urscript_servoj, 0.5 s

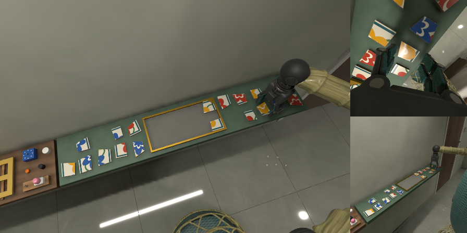R joints 116 83 74 122 98 96 -59, 552 -459 53, 0 1 -100, -99 -15 0, 65. Torso joints 505. Base. Camera 320 42 856, 39 -13 -91, -39 -92 -4
servoj([2.0280, 1.4537, 1.2858, 2.1372, 1.7166, 1.6788, -1.0367])
rq_move(106)
set_torso([0.505])
set_base([0.000, 0.000, 0.0000])

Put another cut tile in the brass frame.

servoj([2.0223, 1.4546, 1.2772, 2.1387, 1.7010, 1.6741, -1.0267])
